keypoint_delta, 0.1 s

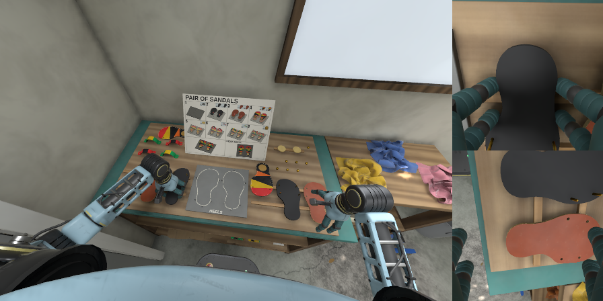R 347 602 179, 2 99 17, 11 -17 98, 112, tips 19 -66 131, 19 66 131, -19 66 131, -19 -66 131. L -233 682 284, 1 100 1, -99 0 11, 49, tips 19 32 130, 19 -33 131, -19 -37 131, -19 36 131. Base. Head 6 53. Camera 1565, 0 80 60, 100 0 0

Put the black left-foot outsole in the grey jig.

Rt500500500i500500500m500500500r500500500 L507485500515501498483501502t500494499i500513497m500511499r500488498 B500500500
